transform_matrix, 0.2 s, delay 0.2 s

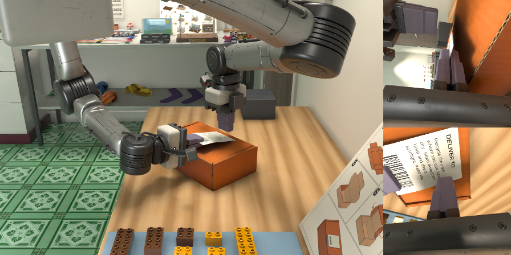R 394 -23 120, 2 0 -100, 98 20 2, 0. L 309 -17 94, 98 20 -10, -10 -2 -99, 0. Base. Camera -119 -817 510, 43 82 -39, 88 -47 -1
right matrix: -0.195 0.980 0.021 0.394 0.981 0.195 0.001 -0.023 -0.004 0.021 -1.000 0.120; gripper: 0.000
left matrix: 0.197 -0.099 0.975 0.309 -0.980 -0.017 0.196 -0.017 -0.003 -0.995 -0.100 0.094; gripper: 0.000
base: 0.000 0.000 0.000

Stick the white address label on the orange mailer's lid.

right matrix: -0.195 0.980 0.029 0.394 0.981 0.195 0.002 -0.001 -0.004 0.028 -1.000 0.084
left matrix: 0.196 -0.133 0.972 0.308 -0.981 -0.024 0.195 -0.019 -0.003 -0.991 -0.135 0.086
